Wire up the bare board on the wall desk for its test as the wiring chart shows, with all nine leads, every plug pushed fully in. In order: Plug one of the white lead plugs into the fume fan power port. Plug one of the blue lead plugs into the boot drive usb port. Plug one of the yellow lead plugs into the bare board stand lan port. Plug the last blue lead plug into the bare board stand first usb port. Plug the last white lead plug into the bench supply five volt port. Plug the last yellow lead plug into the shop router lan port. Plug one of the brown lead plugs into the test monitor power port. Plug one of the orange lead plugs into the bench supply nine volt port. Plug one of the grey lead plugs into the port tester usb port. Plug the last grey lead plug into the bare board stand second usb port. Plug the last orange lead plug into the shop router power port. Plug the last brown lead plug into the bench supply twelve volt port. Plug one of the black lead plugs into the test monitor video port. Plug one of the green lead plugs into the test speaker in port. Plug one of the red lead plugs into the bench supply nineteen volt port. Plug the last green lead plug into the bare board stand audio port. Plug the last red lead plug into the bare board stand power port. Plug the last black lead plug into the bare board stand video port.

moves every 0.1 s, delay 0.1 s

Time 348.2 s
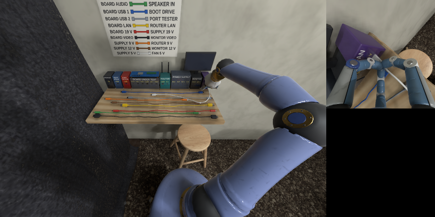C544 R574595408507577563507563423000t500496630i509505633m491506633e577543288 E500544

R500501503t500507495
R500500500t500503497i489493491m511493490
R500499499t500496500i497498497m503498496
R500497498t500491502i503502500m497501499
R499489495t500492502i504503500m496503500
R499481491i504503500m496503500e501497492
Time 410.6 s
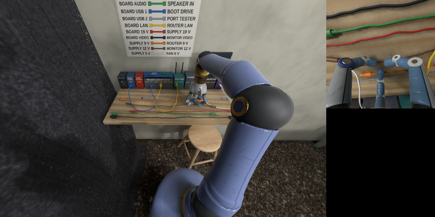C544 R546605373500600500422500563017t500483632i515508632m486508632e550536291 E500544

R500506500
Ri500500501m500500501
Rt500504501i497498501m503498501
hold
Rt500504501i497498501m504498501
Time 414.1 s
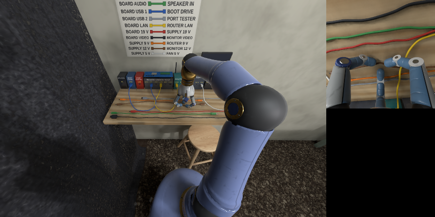C544 R530605370500600500422500563031t500475633i520512632m480511632e545534290 E500544

Rm499501500
hold
hold
R500499500
R500491500
R500483500
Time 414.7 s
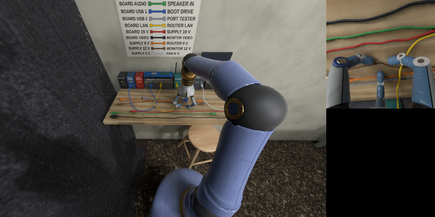C544 R530603370500600500422500563036t500474633i523513632m478513633e545534290 E500544

R500480500
R500481500
R500488500
hold
hold
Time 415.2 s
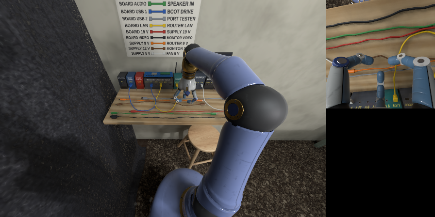C544 R530596370500600500422500563036t500474633i523513632m478513633e545534289 E500544

hold
R505481500500493494500t500504500i498499500m502499500
R510464500500485489500t500506500i493496500m504497500
R512465500499481486500i496498500
R514476501498480484500t500504500i496497500m504497500
R514487501496479482500t500503500i496497500m504498500e498502506
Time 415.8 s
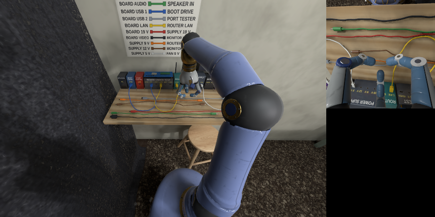C544 R535584371515599501411513544026t500480633i518511632m481511633e543535291 E500544

R515496501495478481500t500503500m504498500e498502504
R515503502494478481500t500501498i497498498m504498498e497501502
R513506501493481483500t500501500i499500500m502499500
R511514500494485486500t500502498i496498498m503498498
R508523500496489490500t500505497i493496496m507496496
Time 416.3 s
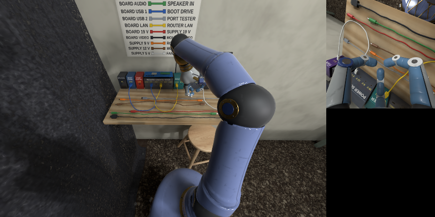C544 R543584371545589503411544506017t500483632i514508632m486508632e542535292 E500544

R506528500496492492500t500500501i501501501m499501501
R505528500497494494500i503502502
R502518500498496497500t500498502
hold
hold
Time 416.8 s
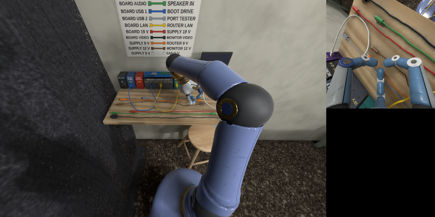C544 R546596371554584504416554493016t500484633i514508632m486508632e542535293 E500544

hold
R508505501
R516511502501501500500
R517513503
R515513502
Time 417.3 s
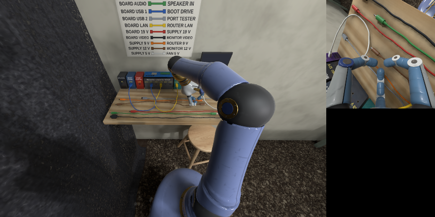C544 R549598372554584504416554494017t500484633i514508632m485508633e542535292 E500544

R511512501
R507511501
R504510500
R503509500t500503500i498499500m502499500
R503505500t500505500i496498500m504498500
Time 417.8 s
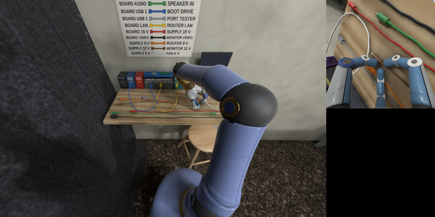C544 R555605372554584505416554494017t500484633i514508632m485508633e544535293 E500544

Rt500505500
R504504500499501499500t500499500i496498501m505498500
Ri496498501m505498500
R503504500t500498501i500500501m505498500
R504504500t500499501i501501500m505499500
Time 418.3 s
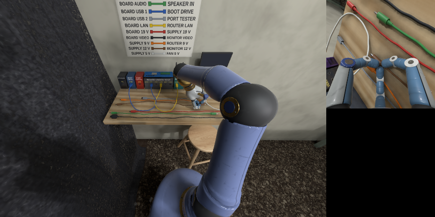C544 R555605373554584504416554495007t500486632i509504633m490504633e544536293 E500544

R504503500m505499500
Rt500501500i497499498m503500498
R503498500t500503499i494497497m505499496
R502493500
R501486500i493497497m506498496
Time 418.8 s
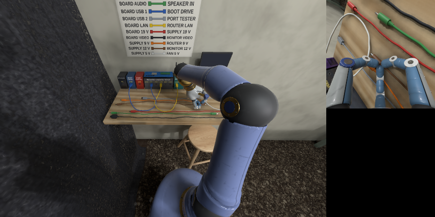C544 R556604373554584504416554495005t500487632i509504632m492503633e544535293 E500544

R500481499t500503499i493497496
R499487500i492496495m508497495
R500495500t500504498i491496494m509497494
Rt500504498i490495493m510496493
Rt500504498m511496492
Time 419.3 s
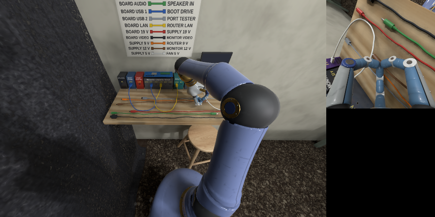C544 R556598372554584504416554495002t500491630i508503633m491502633e544535292 E500544

Rt500503498i489495492m512496491
R502498500t500504498i488495492m513496491
R516490498500498501500i487495491
R531480496500497501500t500505497i487495490m514495489
R537475495500497501500t500506497i486494489m515495489
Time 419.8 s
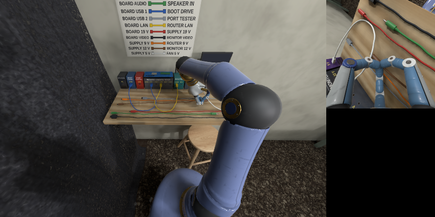C544 R561596372554584505416554493001t500491630i508502633m491502633e545534288 E500544

R537475495499496501500i485494488m516494488
R538475495499496501500t500506496i484493488
R538476495500497501500t500507495i484493487m517493486
R538475495500497500500
R537476495500497500500
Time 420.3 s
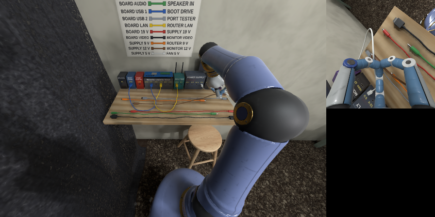C544 R582582369551586507415551487001t500492630i508502633m491502633e547532283 E500544

R538476496500496501500
R539478496500496501500
R540479495500497500500
R540480495500497500500
R541481495500496500500e519505505
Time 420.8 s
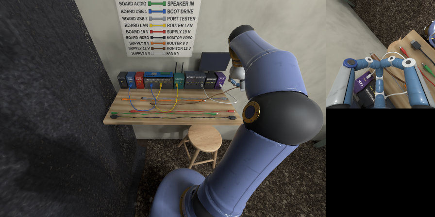C544 R603570367549587510415550481001t500492630i508502633m491502633e553533283 E500544

R542481495500496500500e521507507
R542481495500497500500e520508510
R539482496500496500500
R533486498500494501500
R523492501500492501500
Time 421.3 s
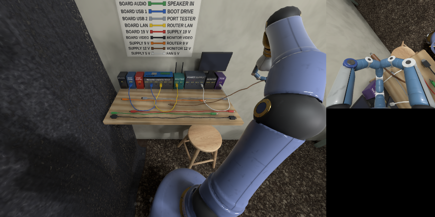C544 R625560364546588514416548474001t500492630i508502633m491502633e564538289 E500544

R503504509500486502500
R484515515500480503500
R472521518501477503500
R469523520502475502500
R468524520503475501500
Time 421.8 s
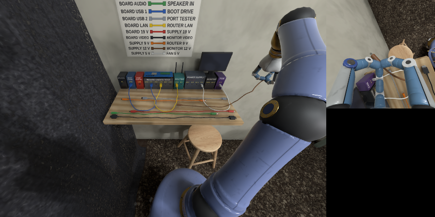C544 R620566372535589528427545448001t500492630i508502633m491502633e564536284 E500544

R468524520504475501500
R467524520505475500500
R468525520505475499500e498496488
R469526520505476498500e513501486
R470526519506478498500e530507484
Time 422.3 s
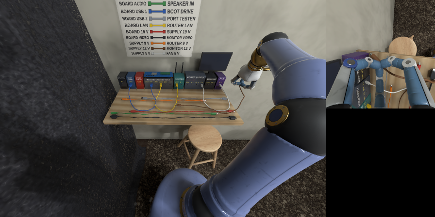C544 R603579383519586547458550424001t500492630i508502633m492502633e564534277 E500544

R469524518508477497500e540513484
R468523519509476496500e545518487
R471521520509478495500e542521494
R476518519509482496500e535521501
R485515518506489498500e526519508
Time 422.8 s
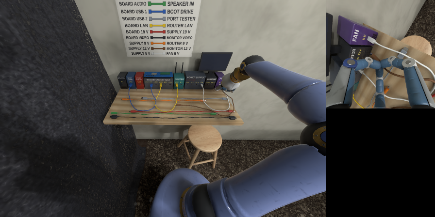C544 R587591394503578563494563423001t500492630i508502633m492502633e584543273 E500544

R494512518e519516514
R498507513501499500500e511511511
hold
R499500500
hold
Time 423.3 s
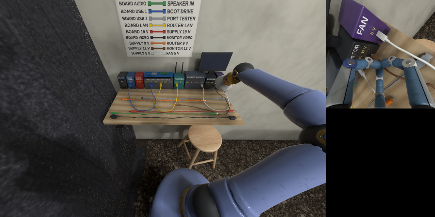C544 R585595400500575566500566425001t500492630i508502633m491502633e589548278 E500544

hold
R501500503498499500500
R502500506496498500500e507510513
R501501505496498500500
hold
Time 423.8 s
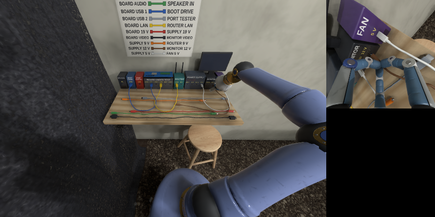C544 R585595402499578563501563422001t500492630i508502633m491502633e591551281 E500544

R500500500500500500500
hold
hold
R500499500499500500500
R500499502e504504505
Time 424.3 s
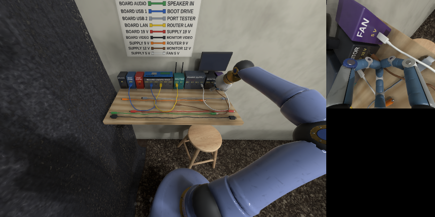C544 R585595402498578562502562422001t500492630i508502633m491502633e591551282 E500544

R500499503499500500500e506506506
R500500504e504506506
R499500505e502504506
R499500506e500503506
R500500506
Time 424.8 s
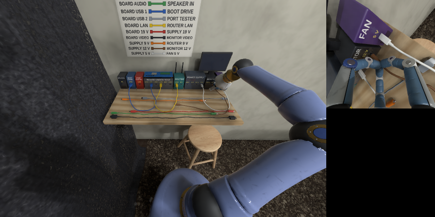C544 R585596404498579561502561421001t500492630i508503633m491502633e593554285 E500544

R500500507
R500500509
R499501509501500499500
R499501508t500506496
R499501506501500500500
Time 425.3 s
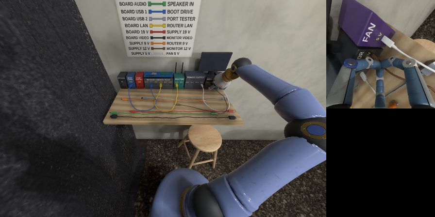C544 R585595406499579561502561421000t500493630i508504633m491503633e592554287 E500544

R500500504
hold
Rm517492487
R500500501t500503498i488494491m513494491
R500499499t500497501i497499496m504500496
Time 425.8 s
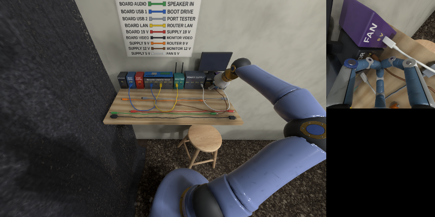C544 R585595406499579562502562421000t500493630i508504633m491503634e592554287 E500544

R500498498t500493502i504503499m497504499
R500496497t500493502i505504499m496504499
R500489493t500495502m496504500
R500483490499501500500m498502500
R497477486498504501500
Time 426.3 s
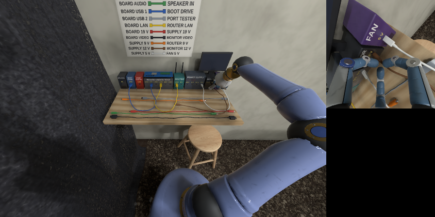C544 R585591403499579562501562421013t500486633i513507632m488507632e591552284 E500544

R491474483496508503500t500498500i502501500m498501500
R483479481493517505500
R475487481490526506500
R471492483489531505500
R471494486490533504500
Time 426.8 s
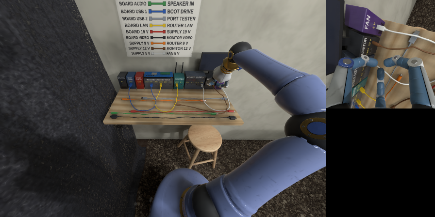C544 R575582393512587549467550419017t500484633i514508632m486508633e576541283 E500544

R471497490492533503500
R470498493493534502500
R470499494494534500500
R470499494496534498500e476507532
R470500494498534496500e476509533
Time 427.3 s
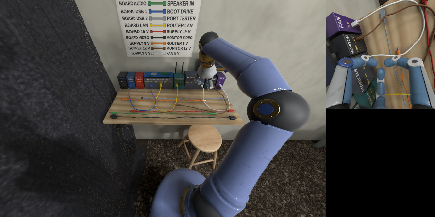C544 R560581388532592524423540450017t500484633i514508632m486508633e560540296 E500544

R471502494499534494500e474512533
R472507494500531493500
R475514494501528492500
R477523494501525492500
R481526494502521493500
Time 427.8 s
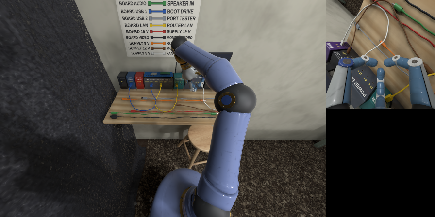C544 R546587384551586500414551497017t500484633i514508632m486508633e547546310 E500544

R489518496501513495500
hold
hold
hold
R509508499500499501500
